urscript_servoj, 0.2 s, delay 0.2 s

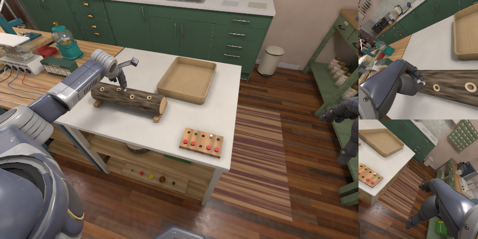R joints 72 90 -52 122 82 -98 46, 402 -258 364, 0 0 -100, 100 0 0, 96, tips 15 -12 123, 21 106 124, 4 106 125, -13 107 122, -28 104 102. L joints 55 74 -78 62 46 -60 45, 646 458 166, 6 -1 -100, -84 -54 -5, 1, tips 16 -38 124, 25 -53 125, 6 -56 125, -10 -42 56, -22 -42 51. Torso joints 632. Camera 108 21 669, 62 18 -77, 27 -96 0
servoj([1.2523, 1.5721, -0.9000, 2.1276, 1.4352, -1.7117, 0.8002]) # right
rq_move(0) # right
set_thumb([0.015, -0.012, 0.123]) # right
set_index([0.021, 0.106, 0.124]) # right
set_middle([0.004, 0.106, 0.125]) # right
set_ring([-0.013, 0.107, 0.122]) # right
set_little([-0.028, 0.104, 0.102]) # right
servoj([0.9552, 1.2992, -1.3679, 1.0788, 0.8010, -1.0550, 0.7819]) # left
rq_move(252) # left
set_thumb([0.016, -0.038, 0.124]) # left
set_index([0.025, -0.053, 0.125]) # left
set_middle([0.006, -0.056, 0.125]) # left
set_ring([-0.010, -0.042, 0.056]) # left
set_little([-0.022, -0.042, 0.051]) # left
set_torso([0.632])

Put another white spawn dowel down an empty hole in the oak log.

servoj([1.2530, 1.5722, -0.8989, 2.1281, 1.4361, -1.7124, 0.8003]) # right
servoj([0.8796, 1.3151, -1.3314, 0.8209, 0.8117, -0.9730, 0.7410]) # left
rq_move(255) # left
set_thumb([0.016, -0.050, 0.120]) # left
set_index([0.023, -0.047, 0.122]) # left
set_middle([0.006, -0.049, 0.122]) # left
set_ring([-0.011, -0.042, 0.056]) # left
set_little([-0.021, -0.041, 0.051]) # left
